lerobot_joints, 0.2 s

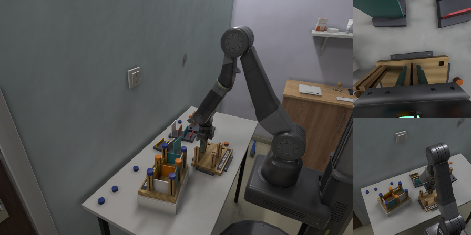R joints 1 42 111 0 27 -1, 431 -75 50, 1 0 -100, -1 -100 0, 23. Torso joints 463. Base. Camera 121 838 747, 41 -78 -47, -89 -46 1
{"j1.pos": 1.4, "j2.pos": 42.1, "j3.pos": 110.7, "j4.pos": -0.5, "j5.pos": 26.9, "j6.pos": -0.7, "grip.pos": 20, "t1.pos": 463.1, "forward.pos": 0.0, "left.pos": 0.0, "turn_left.pos": 0.0}

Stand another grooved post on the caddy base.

{"j1.pos": 1.4, "j2.pos": 44.2, "j3.pos": 110.5, "j4.pos": -0.4, "j5.pos": 25.2, "j6.pos": -0.7, "grip.pos": 0, "t1.pos": 462.2, "forward.pos": 0.0, "left.pos": 0.0, "turn_left.pos": 0.0}
